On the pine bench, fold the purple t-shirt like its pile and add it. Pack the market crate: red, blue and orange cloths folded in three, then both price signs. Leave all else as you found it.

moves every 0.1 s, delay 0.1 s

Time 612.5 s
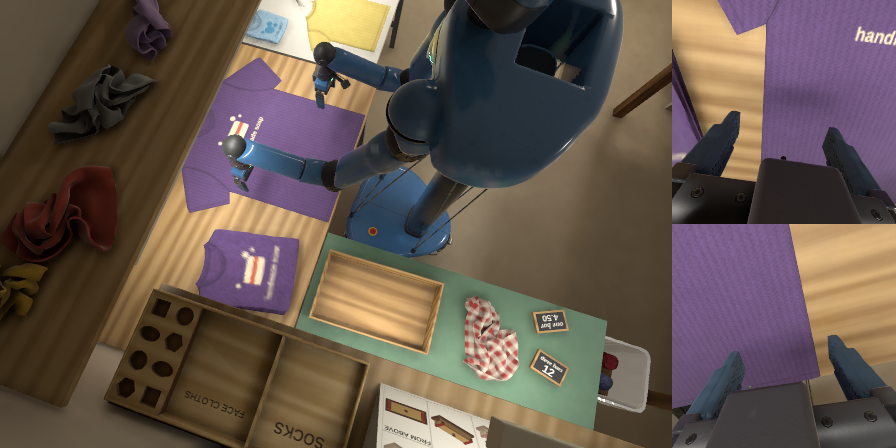C575 R494815470500600500539500592094e570780460 L427812384500600500539500592094e503771368

hold
R498493502502500504500 L503495499500499502500
R494483505504500509500 L507488497501496506500
R492476506505500513500 L509484496502495508500
R492475506506500514500 L510483495502495509500
R491475507506500514500 L510482495501494509500
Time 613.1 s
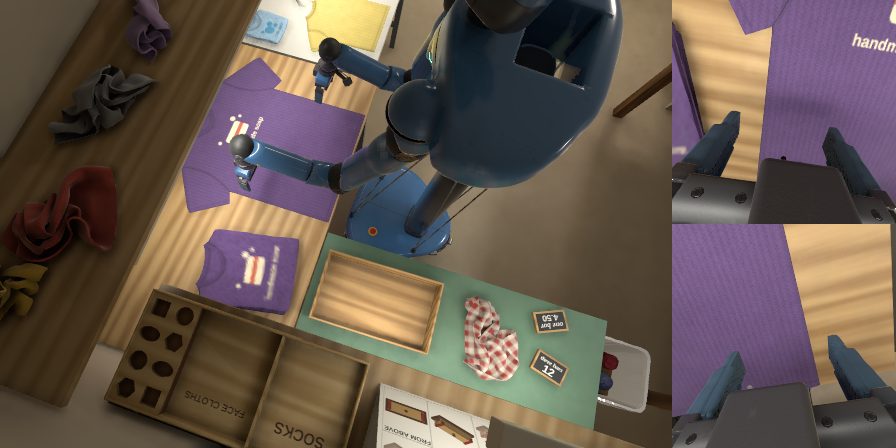C575 R491806472483598507539500592094e574781460 L430806382489599502533502594094e510774366

R491475507506500513500 L509483495501494508500
R491475507506500513500 L509483496501495508500
R490474507506500514500 L509483496501495508500
R491474507506500514500 L509483495501494509500
R492474507506500514500 L509483495502494509500
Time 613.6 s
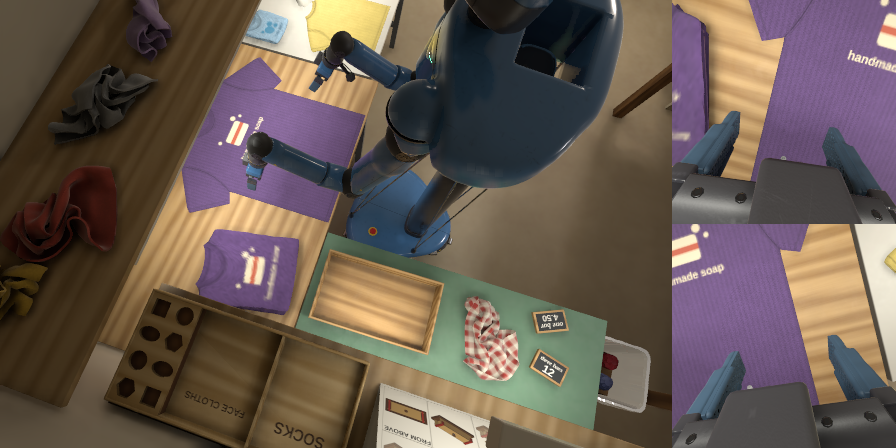C575 R486792476458589518539500592094e578782459 L435796379472596502521505598094e520778364

R492474507506500514500 L510482495502495508500
R491474507506500514500 L510482495501495508500
R491474507506500514500 L509483495501494509500
R491473506506500514500 L509483495501494509500
R492473506506500514500 L509483495501495508500
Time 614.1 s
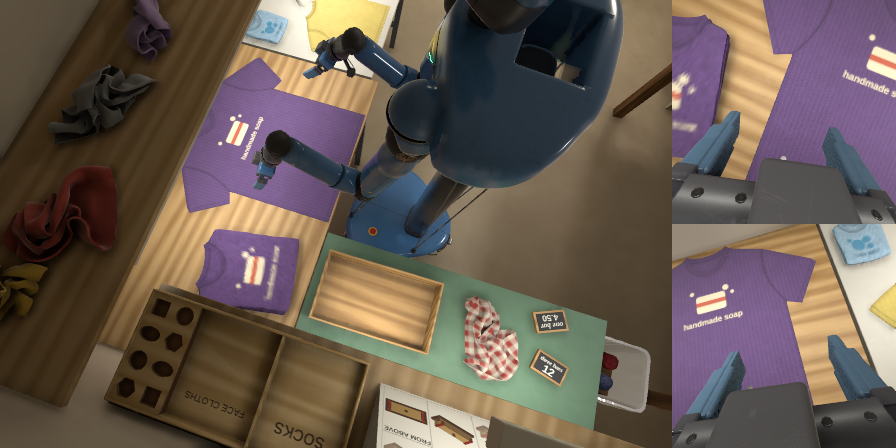C575 R481777480437572527539500592094e582782459 L441786377457590500510504599094e529780363

R492473507506500514500 L509482495502495508500
R492473507506500514500 L509482495502494509500
R492472506506500514500 L510482495501494509500
R493472506506500514500 L510482495501495508500
R493473506506500513500 L509482495501495508500
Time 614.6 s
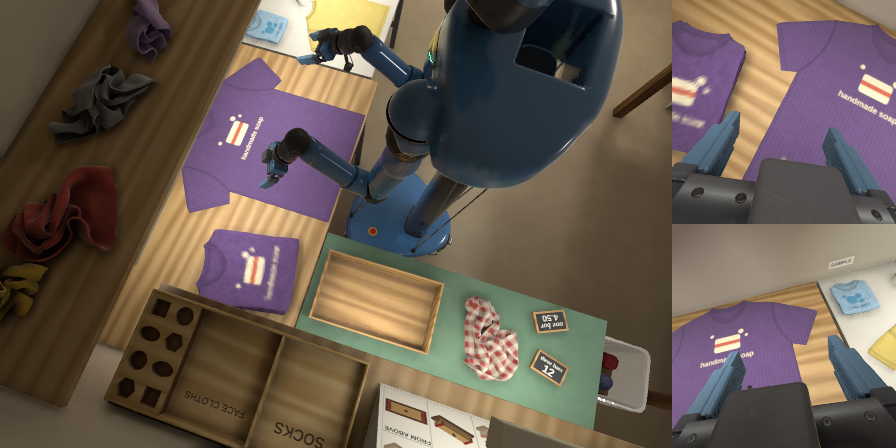C575 R477762484420550534539500592094e586782458 L446776374443582498499502600094e537782361

R493472506506500513500 L509482495501494509500
R493472506506500514500 L510482494501494509500
R495480505504500511500 L507487496501496506500
R498491502 L503494498
hold
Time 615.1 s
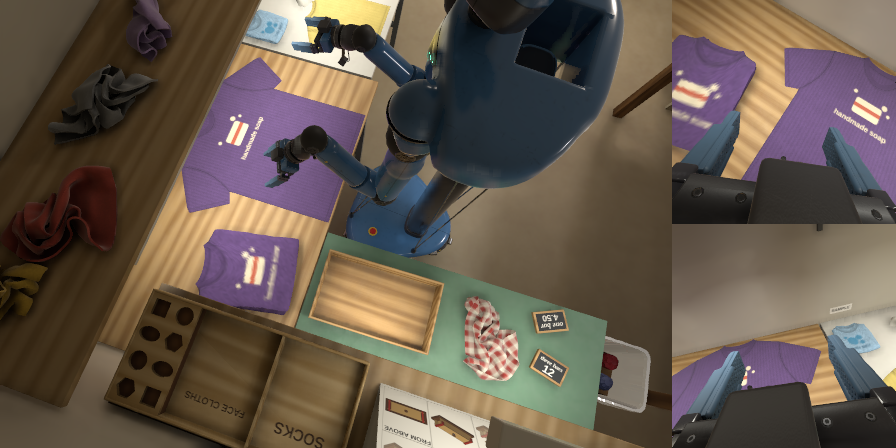C575 R474751486412531537539500592094e587782458 L450769372433574494491500600094e543782360

L499501500500500500500
hold
hold
L501499500 B500500503
B501500511
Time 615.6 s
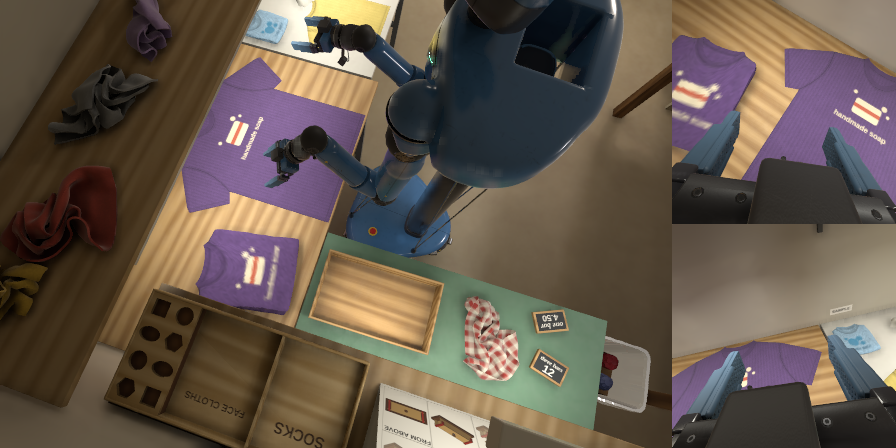C575 R473751486412531537539500592094e587782458 L450769371433574494491500600094e543782360

B503501522
B504502532
B505502542
B506503551
B507503559
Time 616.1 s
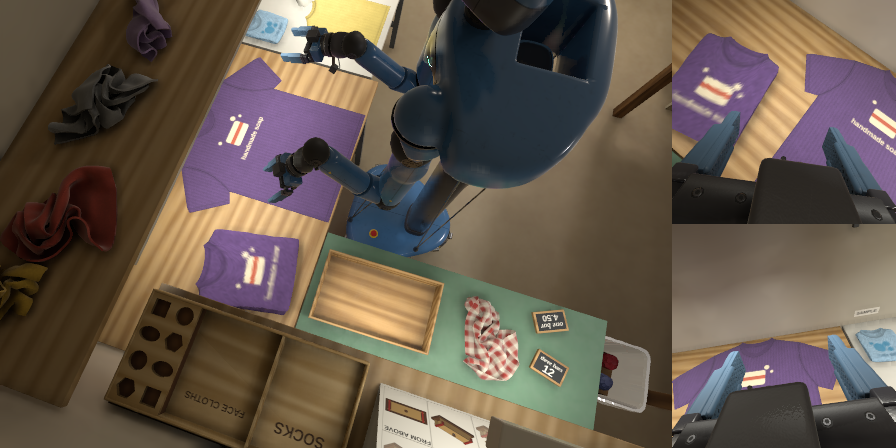C575 R460751470408531524526500597094e577782458 L453769353435574485477500597094e546782354

B507504565
B508504571
B508504575
B508504577
B509504578
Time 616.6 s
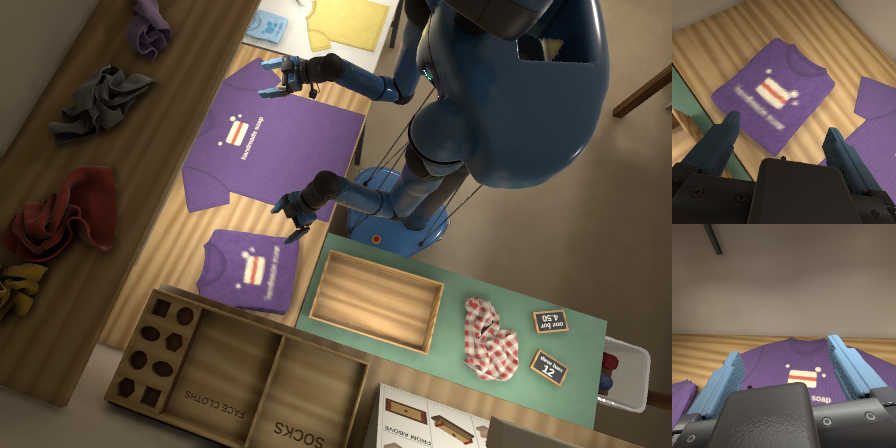C575 R442751432405531499499500600094e557782452 L466769318441574468452500588094e556782344

B509504577
B508504575
B508504571
B507503566
B506503558
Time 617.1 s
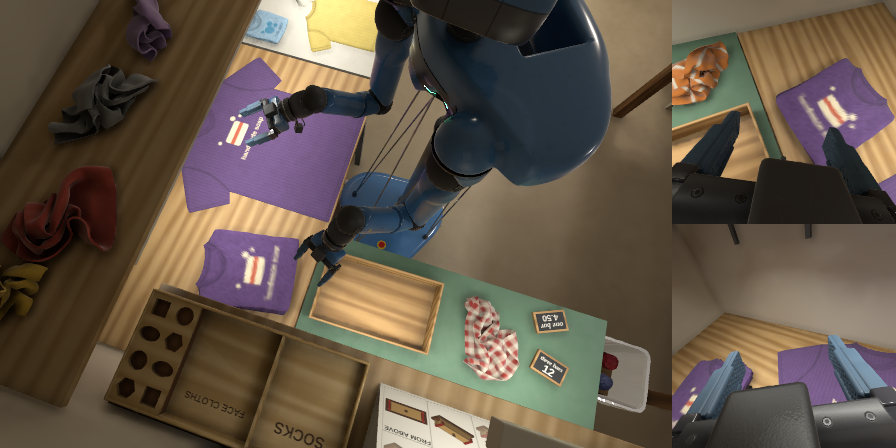C575 R433751391409531473471500596094e539782442 L488769287453574453430500571094e567782338

B506503550
B505502541
B503501531
B502501521
B502500510
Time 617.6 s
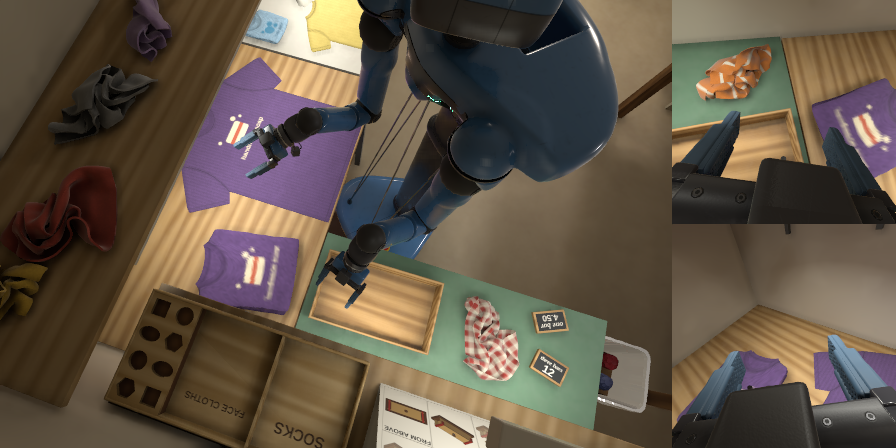C575 R434751369414531460458500591094e531782434 L503769274460574447420500560094e574782336

hold
hold
hold
hold
hold
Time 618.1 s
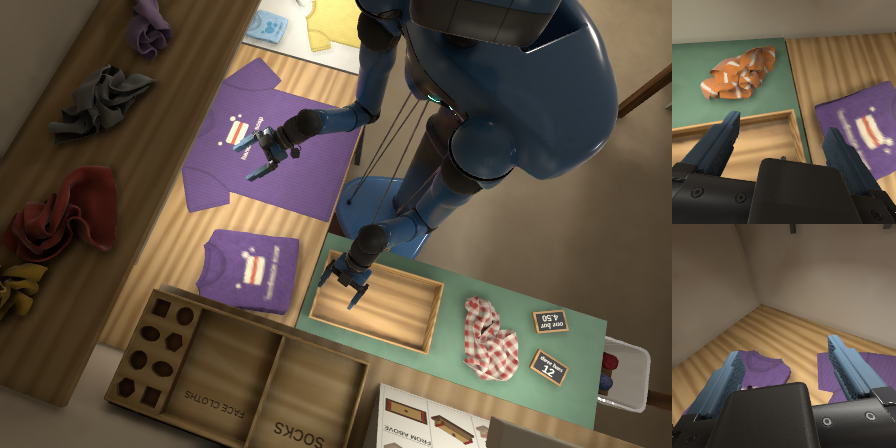C575 R434751368414531459457500590094e531782434 L503769274460574446420500560094e574782336

R500501500 L500501500
R500506500e500506500 L500506500e500506500
R500513500e500514500 L500513500e500514500
R500520500e501519501 L500520500e501519501
R500525500e503520503 L500525500e504520503
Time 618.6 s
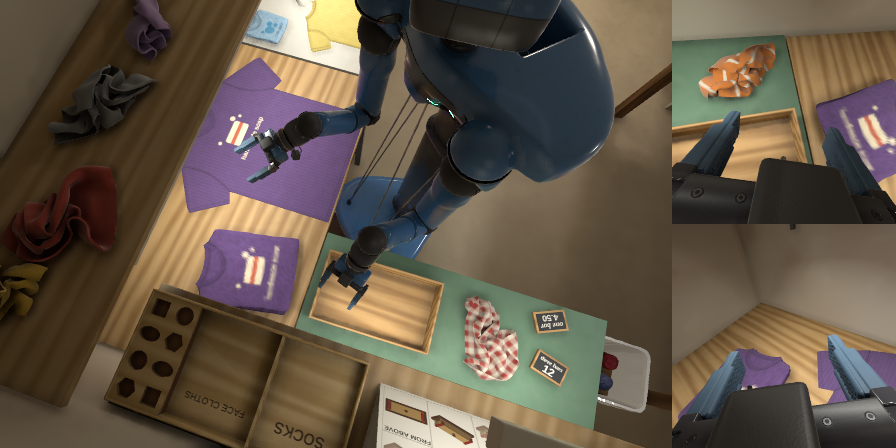C575 R434756368414531459457500590094e531787435 L503775274460574446420500560094e575787336

R500525500e503520502 L500524500e504520502
R500520500e500520500 L500519500e500520500
R500518500e499520500 L500519500e499520500
R500518500e499520499 L500519500e499520500
R500518500e499520499 L500517500e498520499
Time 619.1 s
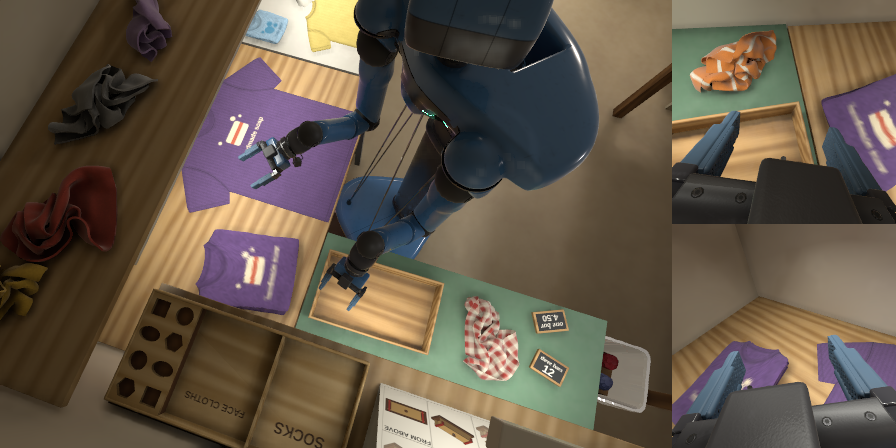C575 R434769368414531460457500590094e531798435 L503787274460574446420500560094e576798336

R500512500e496519497 L500512500e494519496
R501505500e497511497 Le496511497
hold
hold
hold
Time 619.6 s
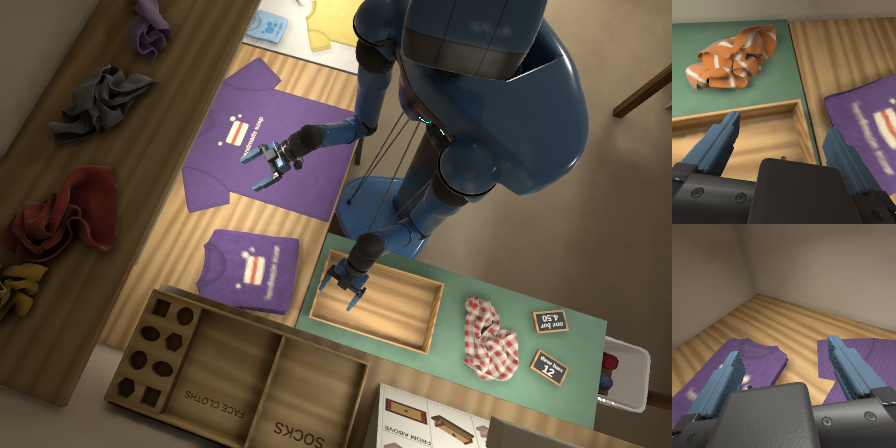C575 R434772368414531459457500590094e530803434 L503790274460574446420500560094e574803335

hold
R490506509500503498500 L499503514500504499500
R481511516501506496500 L499503517501505499500
R486508512501505497500 L500501509
L500500502500501500500
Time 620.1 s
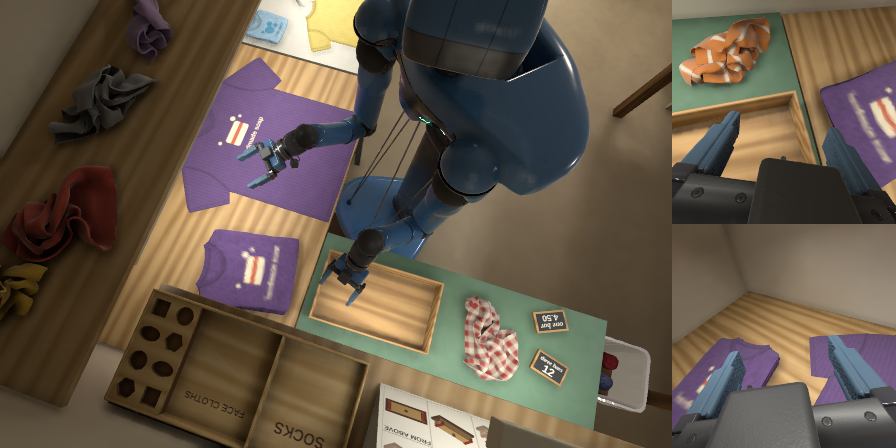C575 R429775373413535465463501593094e529803433 L503791279458575449423500563094e576803337

hold
R501500500 L500500499
R498501501 L499501501
R486509502500503498500 L491505513501505499500
R473518502501506496496 L482509526501510499496
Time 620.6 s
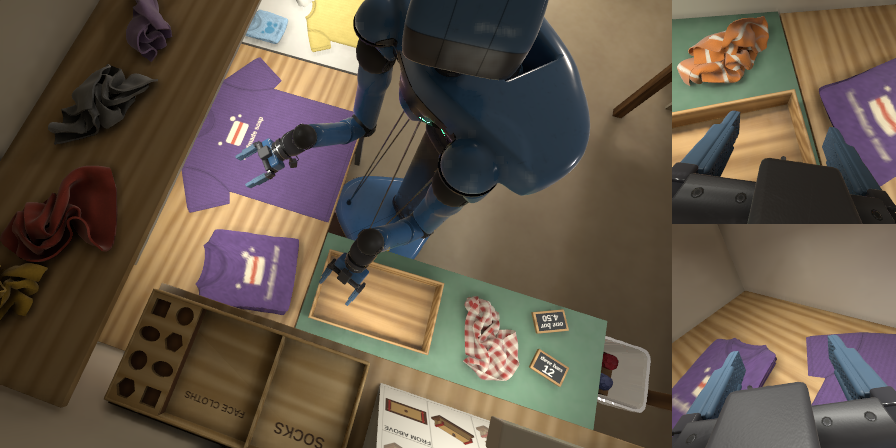C575 R426776373413536467465501594094e528803432 L501792281457575450425500566094e577803337

R467522504501506495500 L478511532501512499500
R468523505501506495493 L479512532501512498493
R469522507501507496500 L482512533501512498500
R470520509501507496500 L485511534501512499494
R471520512500507495500 L487511534501512499500
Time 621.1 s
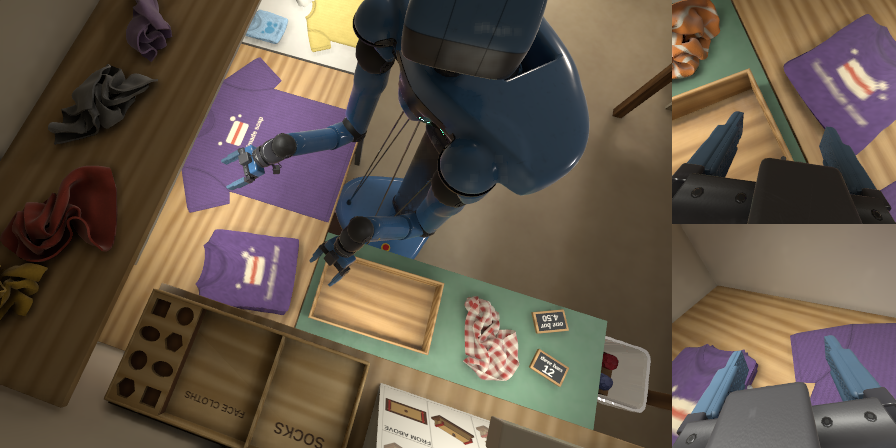C575 R408789376413544478477502597087e518802427 L491798299449577462441501581086e580803338

R472521514500507495496 L488512535502512498497
R472521514501507496500 L489512537502512498500
R471520515501507496500 L490512538501512499500
R472520516501506495500 L492513538501512499500
R473519516500506495495 L494513538501513498496
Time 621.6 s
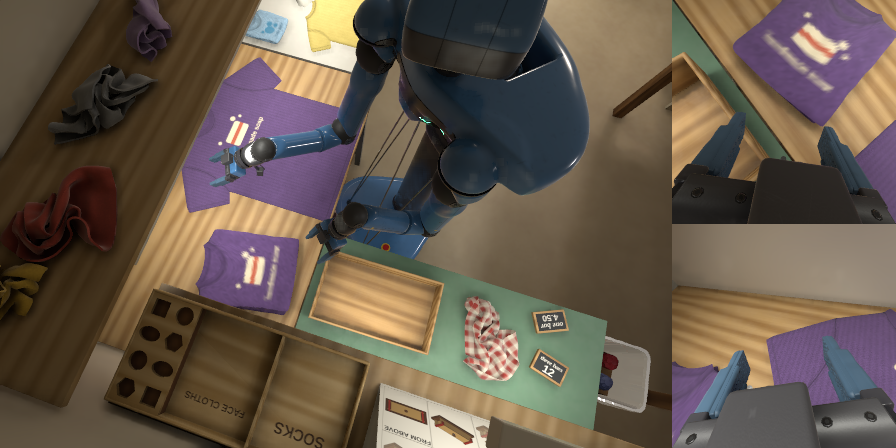C575 R392800384415552490490502599083e509799424 L485805319445580475461502592083e583803338

R473519516500507496500 L497512538501513498500
R473519517500507496500 L499512538501512498500
R475518519500507496500 L501513537501512498500
R476518521500507495496 L502513537501512498495
R478517523500507495500 L504513538501512498500
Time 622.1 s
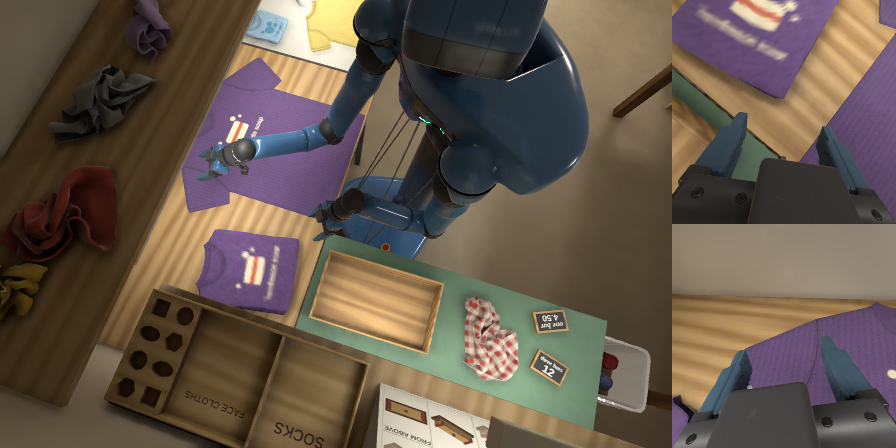C575 R378811394419559501503503600074e497795422 L484812340444582489483502599074e586803336

R479516525501507496500 L505512539501512498500
R480516525501507496500 L508512538501512498500
R481516525500507495495 L511513536501512498496
R483516526499507495500 L513514535501513498500
R484515527500507496500 L515513534501513498500
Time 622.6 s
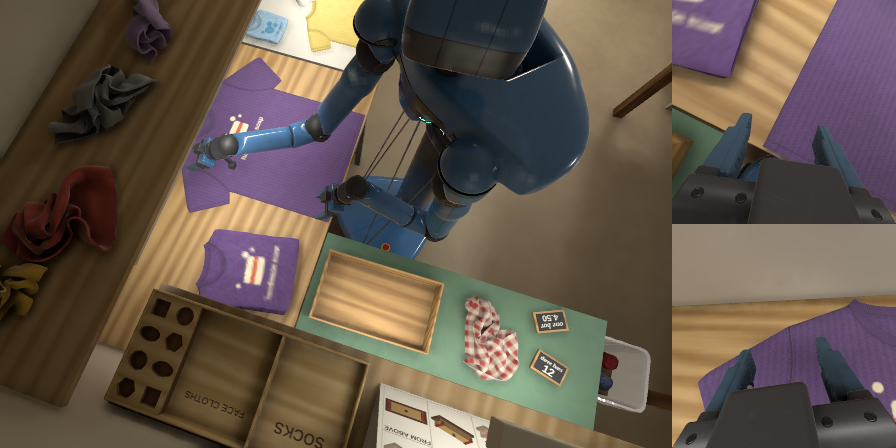C575 R366820408425566511517502599069e487790423 L489819360446584502506501600070e589802333

R485515528500507496500 L516513534501512498500
R486514529499507496496 L517513533501512498495
R488514531500507495500 L518513533500512498500
R490512529500507495500 L518513530500511498500
R494507518 L512508519501507498500
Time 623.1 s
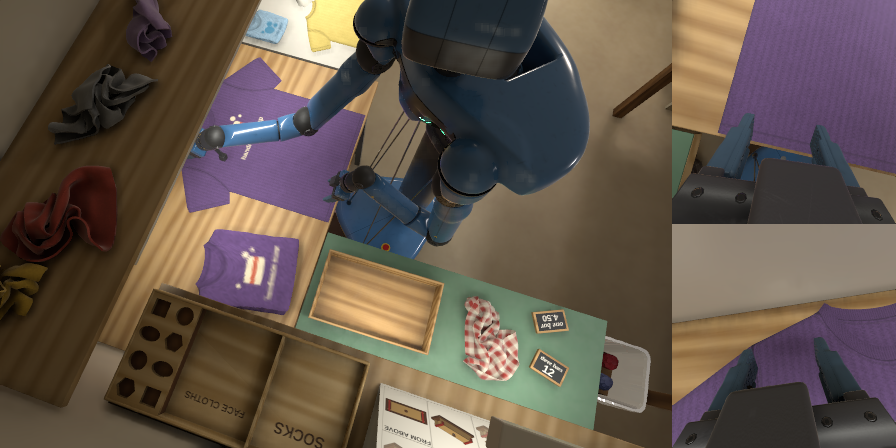C575 R359828424434572521530500595065e477784426 L498827378451586514528501596065e591802329

L504502506501503499500
hold
hold
hold
hold
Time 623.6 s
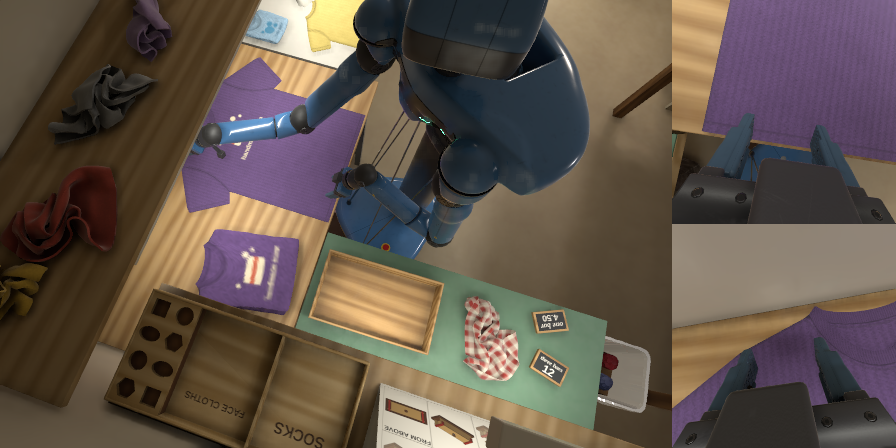C575 R359829426434572521530500595065e476784426 L500827380452586516531500595065e591802329

R496506502 L499507501
R493512503500501500500 L498515501
R492514503 L498517501
R492514503 L498517501
R492514503 L498517502
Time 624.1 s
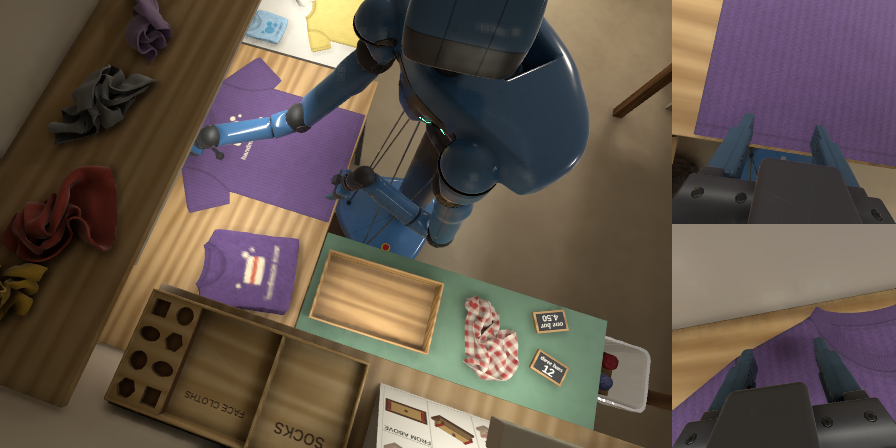C575 R355835427434572522531500595065e472780426 L499834380452587516531500595065e592802329

R492513503 L498516502499500500500
R492513503 L498516501
R492513504 L498515501
R495508502 L499510501
hold
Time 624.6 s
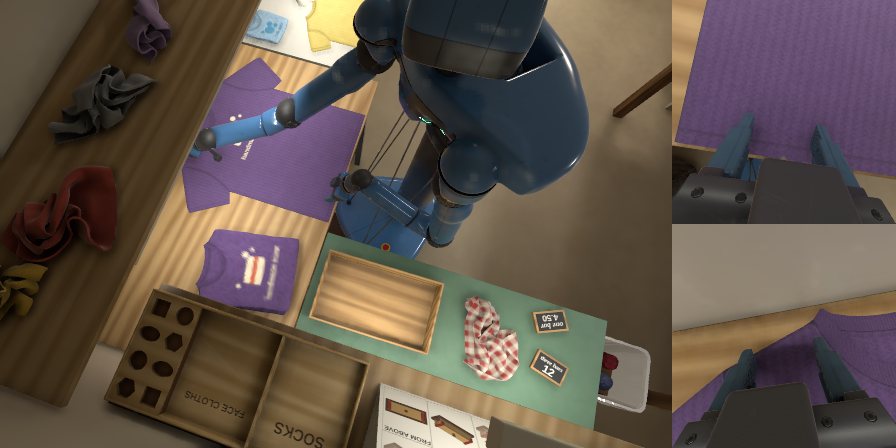C575 R351842429434572522531500595065e464773426 L497842381452587515531501595065e591802329

hold
hold
hold
hold
R500501501
R500502501 L500502500
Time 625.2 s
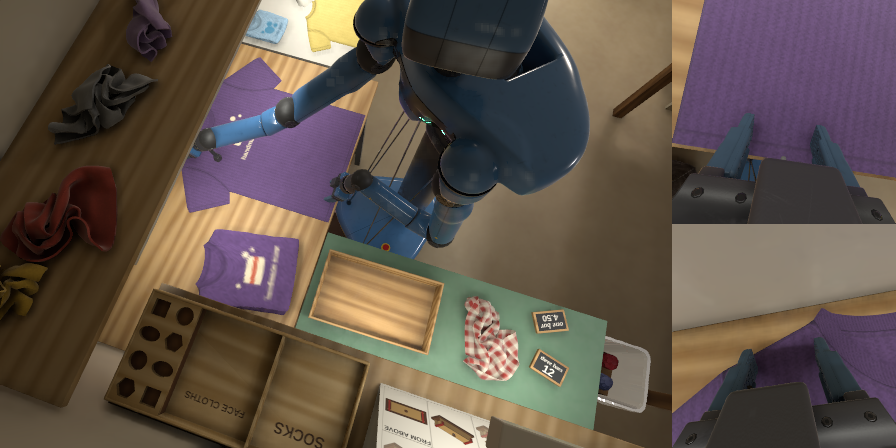C575 R351842428434572522531500595065e464773426 L497842381452587515531501595065e591802328

R500503500 L500503500
R499504500 L501503499
R500504500 L501503499
R500505500 L500503500
hold
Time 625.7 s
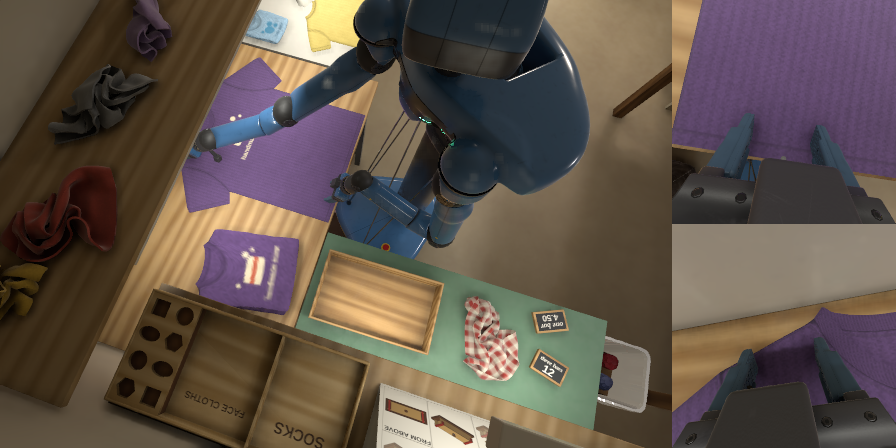C575 R351843429434572522531500595065e463771426 L498844381452586515531500595065e592801328

L500503500
hold
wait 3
R501506500500500499494 L500503500500500499494
hold
R501505500
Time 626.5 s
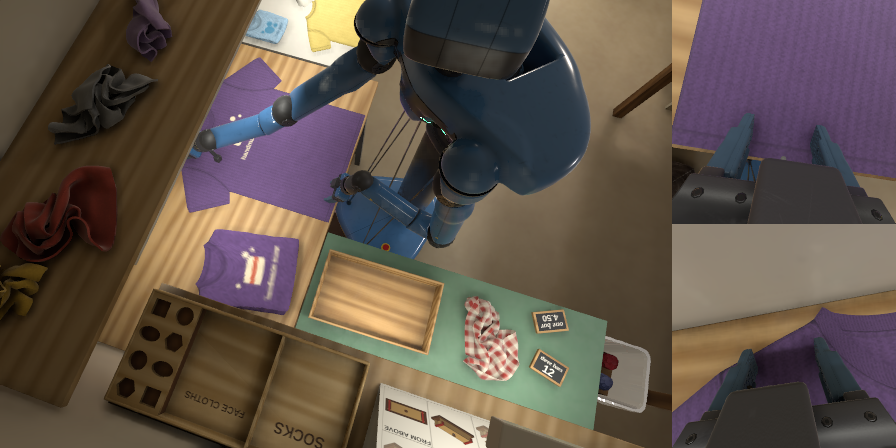C575 R351843429434572522531500595065e462770426 L498844381452586515531500595065e592802328

hold
R501505501500500499497 L500503500500500499497
hold
R501506501500500499496 L500503500499500500496
R501506503 L500503501
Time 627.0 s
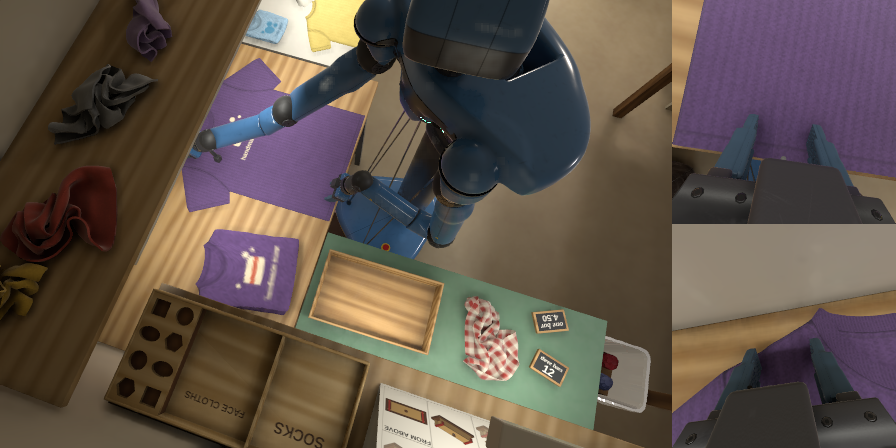C575 R350843428434571522531500595053e462770426 L498844381452586515530500595053e592802328

R502505504500500499493 L501503503500500499493
R503505505 L501503504
R502506505500500499494 L500503503500500499494
R502506505 L501503503
R503506504500501499493 L501502504500500499493
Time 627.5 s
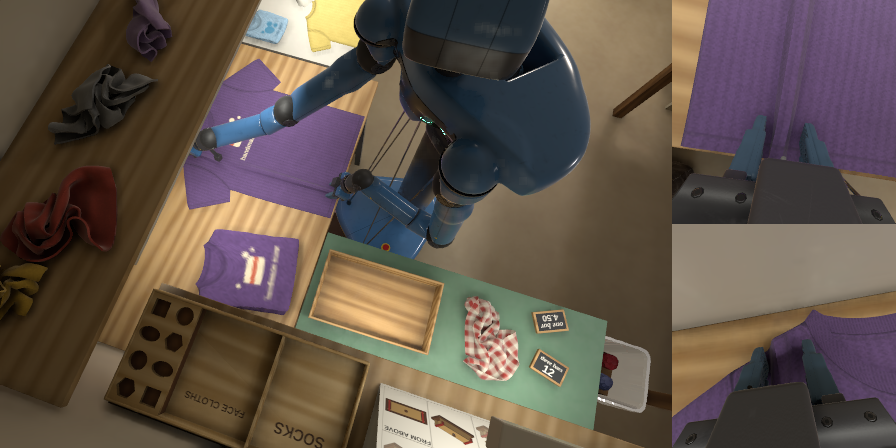C575 R351843430433571521531500595040e463772427 L498844382452586515530500595040e591802328

R503506505 L501503504
R503506505500500499493 L500503503500500500494
R503507505 L501503503
R503507504500500499494 L501503504499501499493
R503506505 L501503504
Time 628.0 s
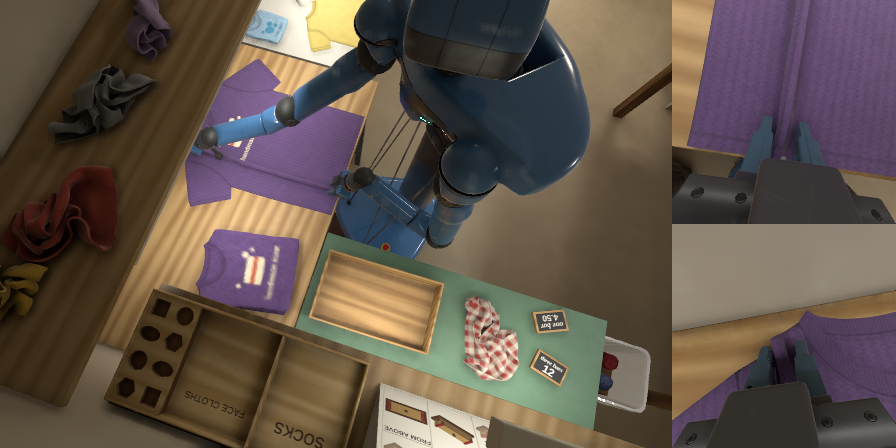C575 R352843432433571522531500595020e465774428 L499844384452586515531500595020e590802328

R502506505500500498493 L500503503500500499494
R502507505 L500503503
R503507504500500499496 L501503503500500500495
R503506505 L501503504
R503506505500501499495 L501503504500500499495
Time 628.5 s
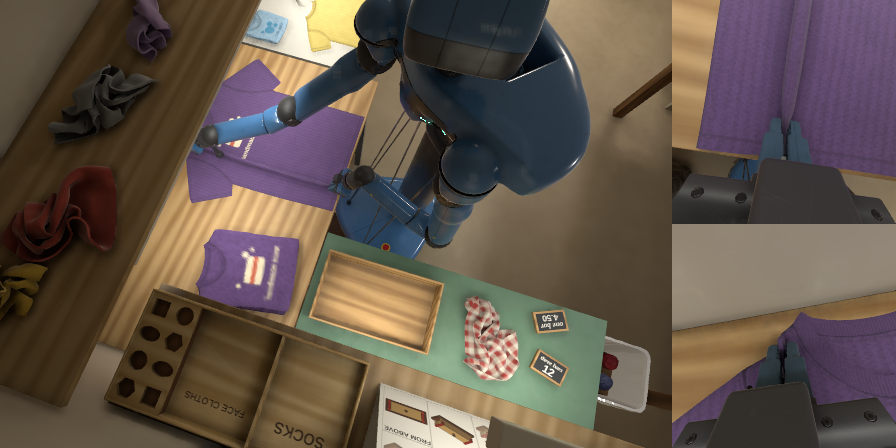C575 R352843433433571521531500595009e466775428 L499844386451586515531500595008e590802328

R503506505 L501503504
R502506505 L501503503
R503506506 L501503503
L501504503
hold
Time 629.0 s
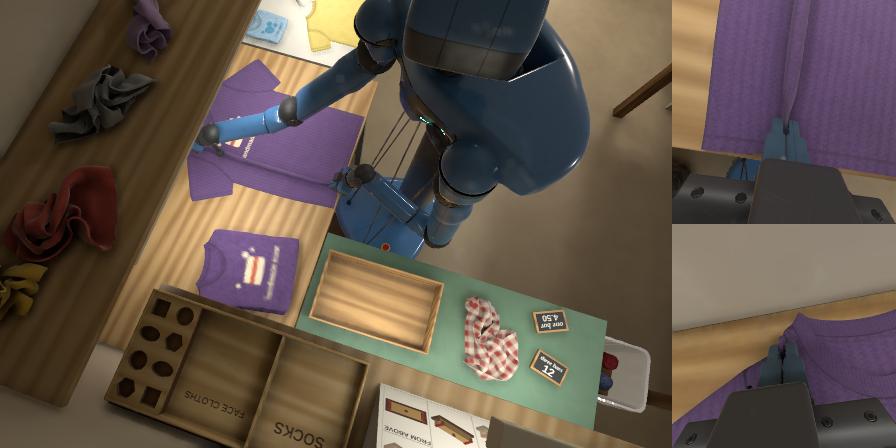C575 R353843435433571522531501595007e467776429 L500844387452586515530500595005e589802328

hold
hold
R503500508500500498500 L501500504506500497500
R505494514 L502497507512501494500
R505488515 L502493508514501494500
R505484514500499499500 L503491508515500495500
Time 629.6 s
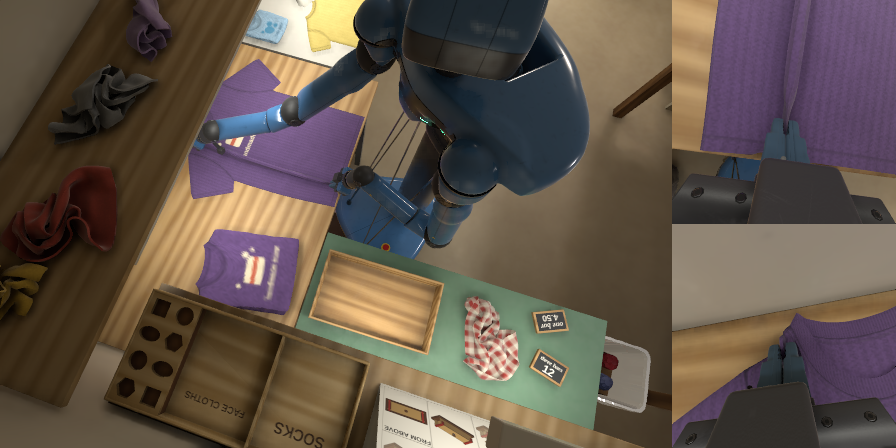C575 R354841439434572522531500595007e471780431 L500843389457586525531488594005e591802329

R506483514 L504490508514500495500
R506483515 L504490508514500495500
R506483516 L503490509513501495500
R506483516 L503490509513501494500
R506482516 L504490509513501494500
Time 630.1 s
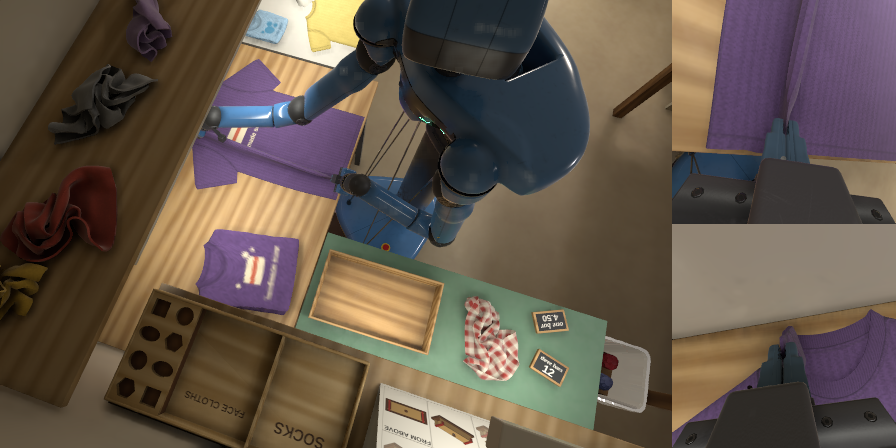C575 R357832447435573521530500595007e476784435 L502837394465581547529461588005e593802330

R506482516 L504490509512501495500
R506482516 L504490509511500495500
R507482516 L504490509511501495500
R507483515 L505490508510501495500
R507483516 L505490508509501495500
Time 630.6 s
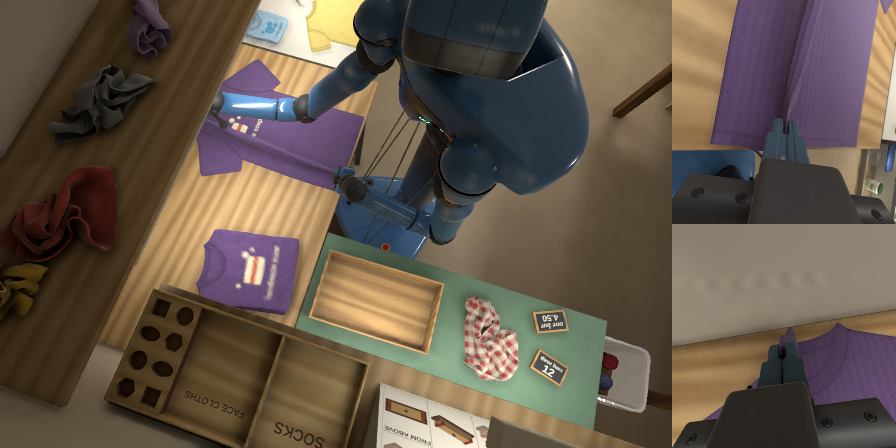C575 R361822455435573521530500595007e479786439 L504832399473572565525440576004e593802332

R507482516 L504490509508501496500
R507482515 L504490509508502496500
R508482515 L505490508509502496500
R508482515 L505490508509501496500
R508482515 L506490508508501496500
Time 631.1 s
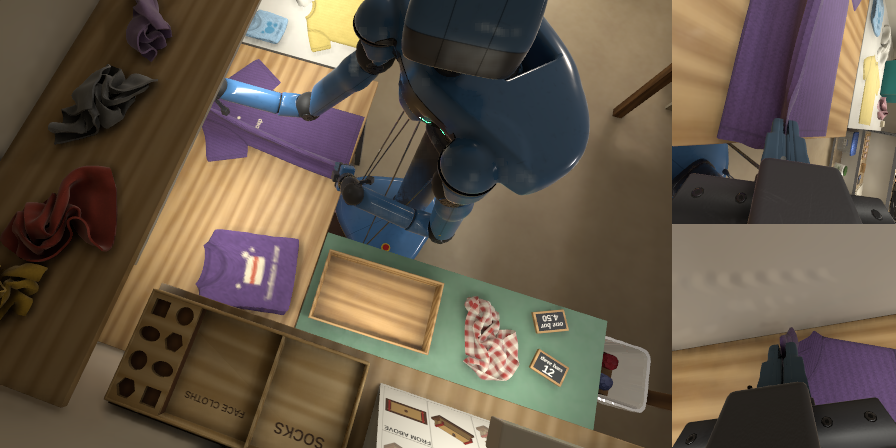C575 R365812464435573521530500595007e481787442 L506826403480562576521427565004e593802332

R508483514 L506490509508502496500
R509483515 L505490508508502496500
R509482515 L505490508507501496500
R508482515 L505490508505501497500
R508482515 L505489508505501498500
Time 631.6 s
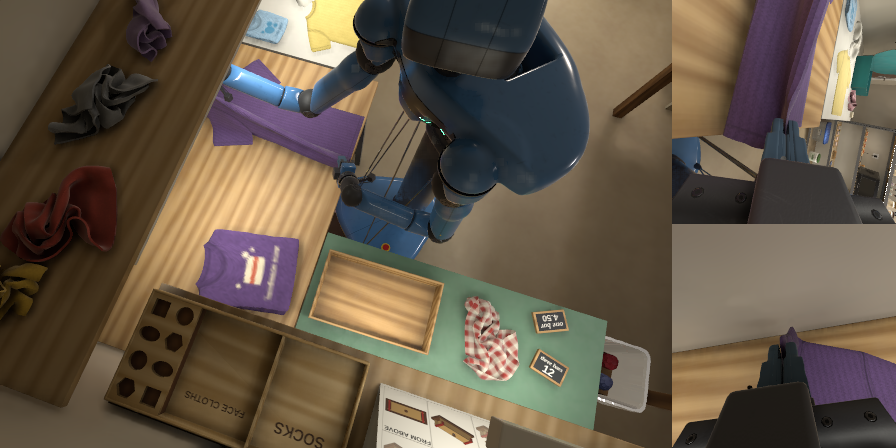C575 R370803472435573521530500595006e482788446 L509821408486552584517418554004e592802333

R509482514 L506489508505501498500
R509482514 L506490507505502498500
R509482514 L506490507505502498500
R510482515 L505490508504501498500
R510482514 L506490508504501497500
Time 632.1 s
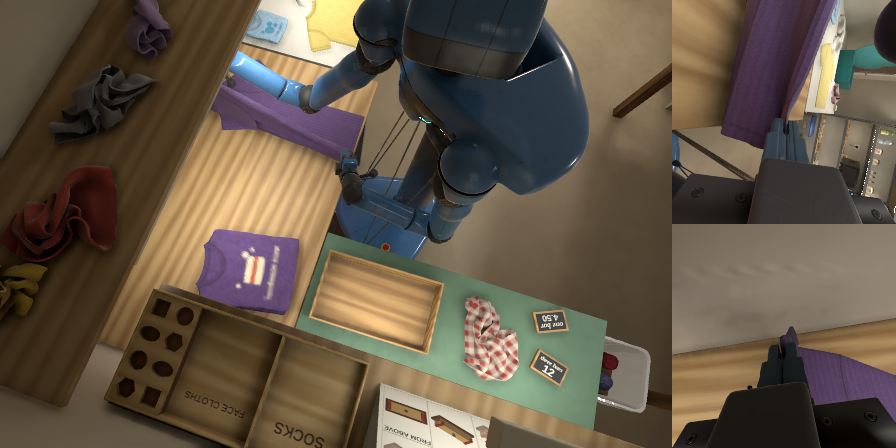C575 R375793480435573521531500595006e481787449 L512815412490545589515413546004e592802332

R510482514 L506490508505501497500
R510482514 L506489508505501498500
R510482514 L507489507505502498500
R510482513 L507489507505502498500
R510483512 L506490507504501498500
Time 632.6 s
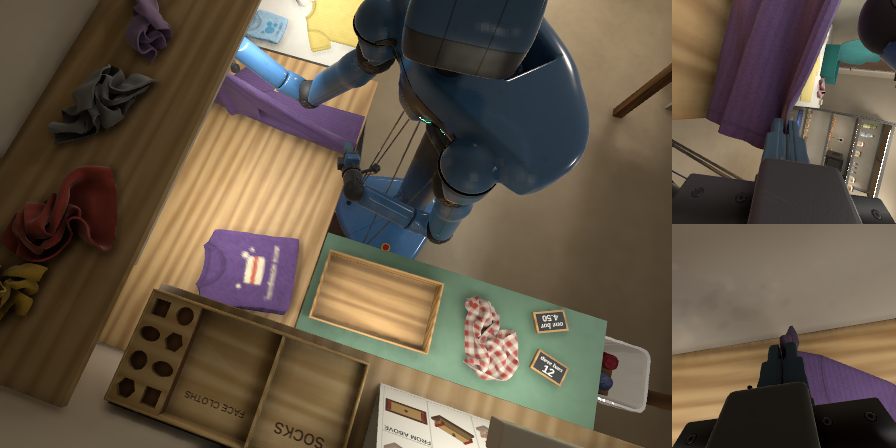C575 R380783488435573521530500595006e481785454 L515810417494538592512409539004e591802332

R506490508 L504494504
R502497503
R500499500
hold
hold
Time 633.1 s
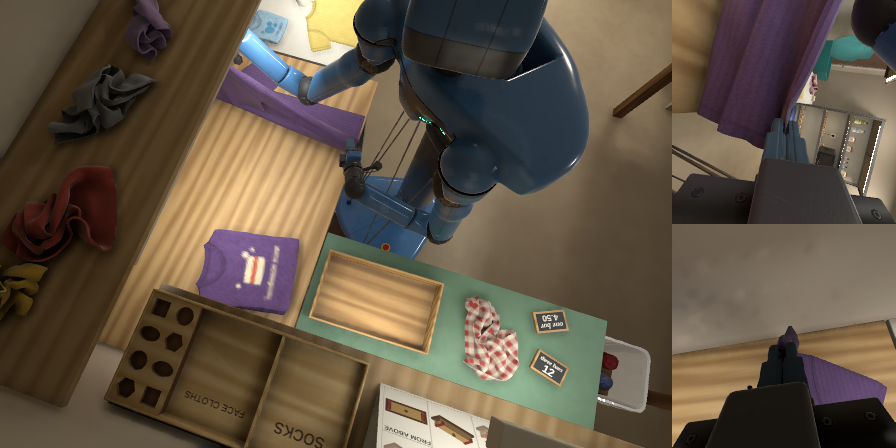C575 R382780490435573521530500595006e480785455 L517808418495536593511407536004e591802332

hold
hold
hold
hold
hold
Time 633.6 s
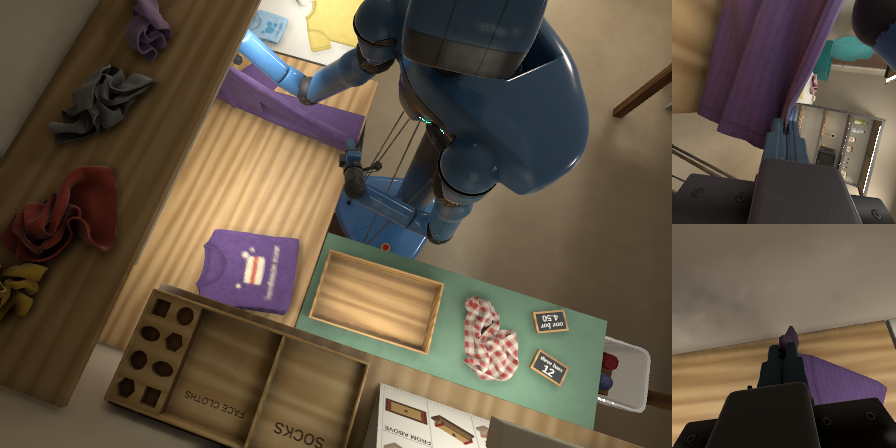C575 R382780490435573521531500595006e480785455 L517808418495536593511407536004e591802332

hold
hold
hold
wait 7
R506490504501500501500 L503494503501500500500
R510482508501500502500 L506489505
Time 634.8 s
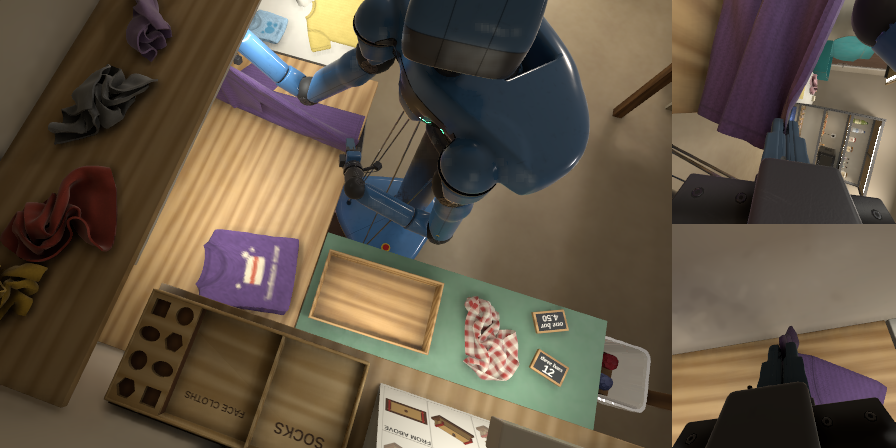C575 R383779490435573521531500595006e480785455 L517808418495536593511407536004e591802331

R509484507500500502500 L506490503
R505491503500500502500 L504494500
R499499497 L500499497500500501500
R495504491501501500500 L496503493
R492509486 L494505489499500500500
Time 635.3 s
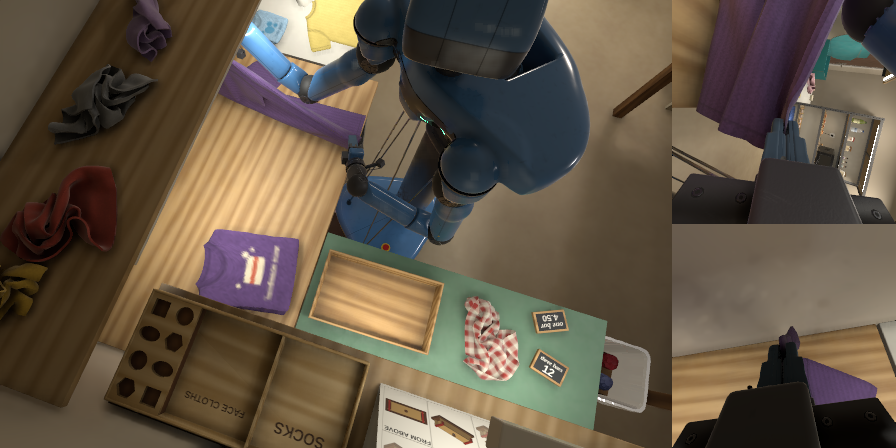C575 R385774492433571522531500595006e481785455 L518804419494536593512407536004e592802331

R490511483501500500500 L493507487
R489513483 L493507487499500501500
R489513483 L494507487
R491512485501500500500 L495507490498500500500
R492512487 L496507492497500500500
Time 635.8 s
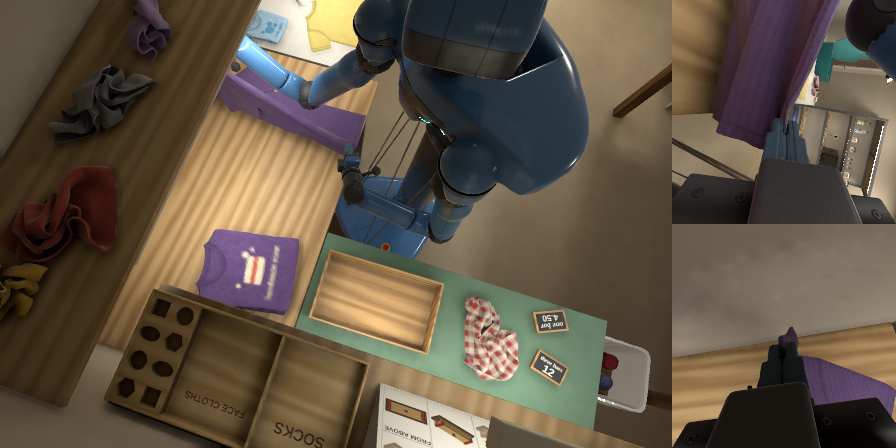C575 R379781483433570523531498595006e481786450 L514808412494537593512408538004e592802333

R492512488501500500500 L495507493497500501500
R492513489501500499500 L496508494497500502500
R492514489 L496508495497499502500
R492514490502500500500 L496508495497499501500
R492514490502500500500 L496508495497500501500
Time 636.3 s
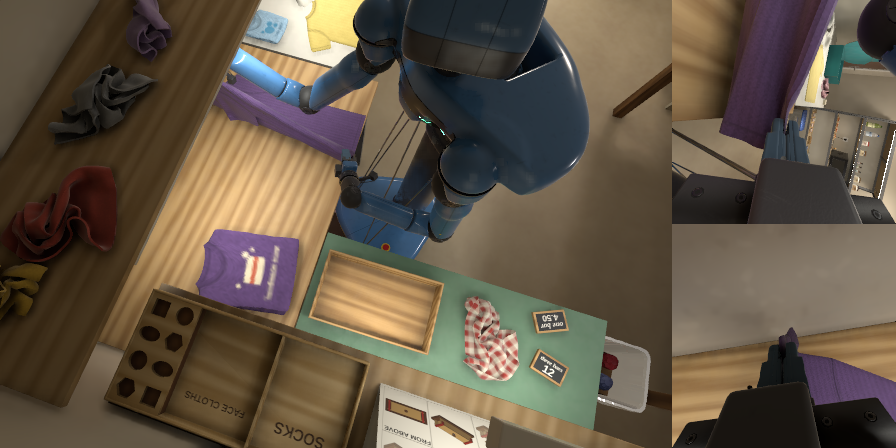C575 R375788477434571525531496595006e481787446 L512813408492542590514411543004e592802334

R493514490 L496508495497500501500
R493515491501500500500 L496508496497499501500
R492515490 L496508496497499501500
R493515490501500500500 L497509496497500502500
R493514490502500499500 L496509495497500502500
